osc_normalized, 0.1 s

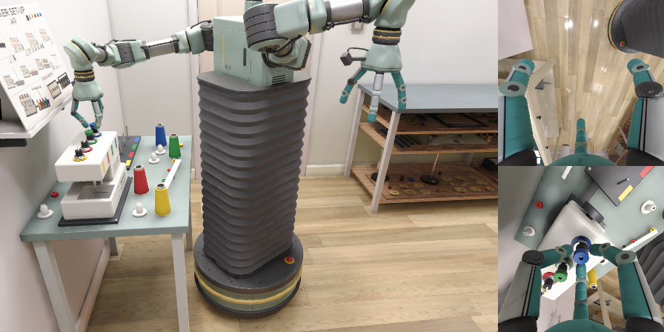R 575 -194 255, 0 0 -100, -90 43 0, 30, tips 0 -23 146, 20 11 147, -20 11 147. L 164 587 440, 0 0 -100, 0 -100 0, 142, tips 0 82 147, 71 -41 147, -71 -41 147. Base. Camera 956 997 698, -61 -65 -46, -74 67 3

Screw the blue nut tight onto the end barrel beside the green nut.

[0.000, 0.000, 0.000, 0.000, 0.000, 0.000, 0.58, 0.000, 0.000, 0.000, 0.000, 0.000, 0.000, 0.000, 0.000, 0.000, 0.000, 0.000, 0.000, 0.000, 0.000, 0.000, -1.00, 0.000, 0.000, 0.000, 0.000, 0.000, 0.000, 0.000, 0.000, 0.000, 0.000, 0.000, 0.000]
